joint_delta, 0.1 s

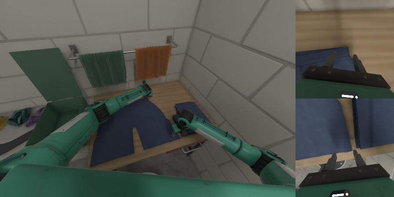R joints 31 40 -58 114 47 -96 40, 452 -184 870, 0 -1 -100, 34 -94 1, 55. L joints 59 8 -72 52 34 -61 55, 804 69 869, 49 5 -87, 8 -100 -1, 55. Torso joints 764. Base. Camera 136 5 1555, 68 5 -73, 7 -100 0

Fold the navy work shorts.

R499499498494498505493500 L498498500494499505499500 B500500500
